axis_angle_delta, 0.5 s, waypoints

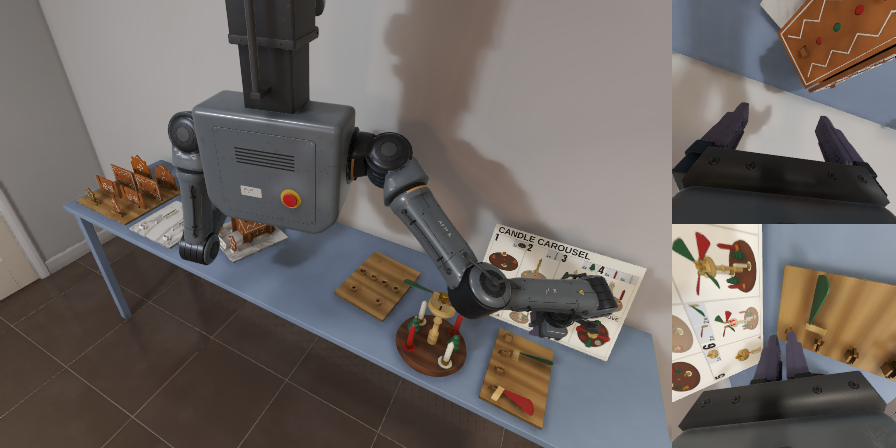R 74 -722 902, 39 4 -92, -92 -6 -39, 13. L 420 225 1000, 56 0 -83, 0 100 0, 94. Base. Camera -739 -317 1755, 78 19 -59, 26 -96 4

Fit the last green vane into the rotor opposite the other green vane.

right position: -6.0 -4.6 -2.9; rotation: 0.18 -0.23 -0.96 15.1
left position: 0.0 0.0 0.0
base: 0.0 0.0 0.0
